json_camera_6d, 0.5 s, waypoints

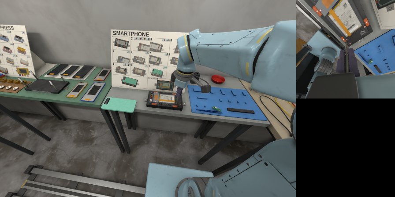R 132 -21 477, 0 69 72, 57 -59 57, 7. Base. Head 8 46. Camera 427, 0 -70 -72
{"arm": {"position": [0.132, -0.021, 0.477], "rotation": [-0.823, -0.410, 0.394, 0.569, -0.592, 0.571], "gripper": 0.007}, "base": [0.000, 0.000, 0.000], "head": [0.141, 0.802]}

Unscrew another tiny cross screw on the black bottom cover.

{"arm": {"position": [0.136, -0.018, 0.479], "rotation": [-0.927, 0.267, -0.263, -0.375, -0.661, 0.650], "gripper": 0.000}, "base": [0.000, -0.001, 0.000], "head": [0.140, 0.802]}
